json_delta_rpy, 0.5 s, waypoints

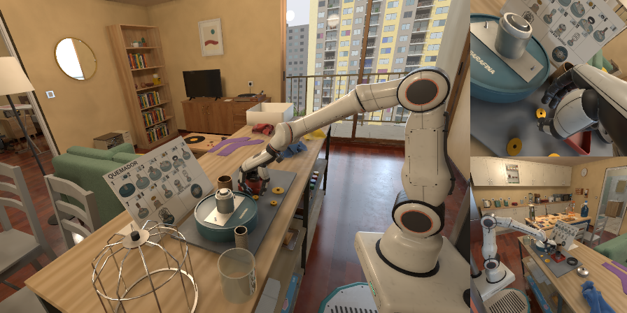R 571 -203 875, 0 -1 -100, 99 -11 0, 32, tips 21 40 177, 33 93 178, 9 93 178, -14 57 94, -30 56 85. Camera 455 656 1426, 20 -89 -40, -98 -18 -8

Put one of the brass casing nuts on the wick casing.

{"arm": {"position": {"x": -1.1, "y": 1.1, "z": -22.6}, "grip": 0.14, "thumb": {"thumb_x": 0.1, "thumb_y": 2.8, "thumb_z": 0.1}, "index": {"index_x": 0.0, "index_y": -9.6, "index_z": 0.1}, "middle": {"middle_x": 0.0, "middle_y": -9.6, "middle_z": 0.0}, "ring": {"ring_x": -0.1, "ring_y": 0.1, "ring_z": -0.6}, "little": {"little_x": 0.3, "little_y": 0.0, "little_z": 0.2}}}
